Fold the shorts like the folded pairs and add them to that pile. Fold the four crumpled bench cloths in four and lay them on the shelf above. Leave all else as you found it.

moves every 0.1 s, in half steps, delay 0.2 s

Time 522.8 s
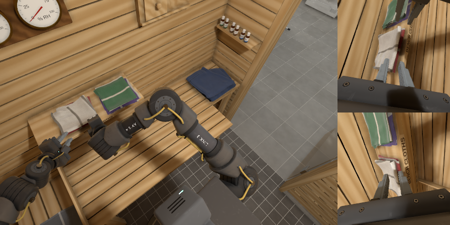C558 R419691360453557567536582455025e498621338 L393690341502549587536581454024e376645220

R573504499516484487500e534466501 L529524452497488486500
R572508506515482486512e535472507 L525530456498488483512
R568510511515482486500 L521534461499488485500
R568510515515482486511 L519540462498488483511
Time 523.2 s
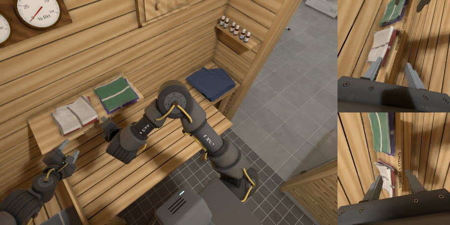C558 R434691358450554567547583468056e505612337 L399693330499549587547577457057e375646213

R569514517515484486500 L519544466497488486500
R568518520515484486510 L518548469497488486510
R565522523515484486500 L515552472497488486500
R563524527516484487510 L512556474497488486510
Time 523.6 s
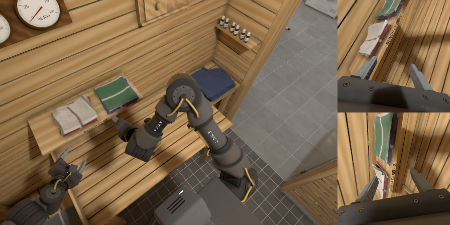C558 R447693361447552566558580484080e511609341 L403700322497550586559571461079e374650209

R560526530514484488500 L507560479497488486500e494534496
R556526530513486489500 L507558483498490487500e494536496
R535516521507490492500 L504538491500494491500e496524497
R516508510504496496500 Le498512496
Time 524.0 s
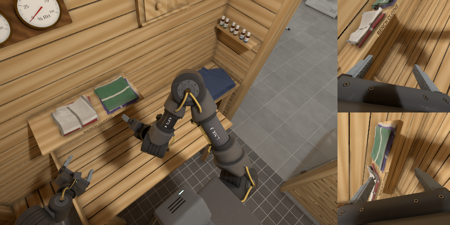C558 R460698366443550566566575499100e516611347 L405711317495552585569564465099e372656208

L501502497
hold
hold
hold
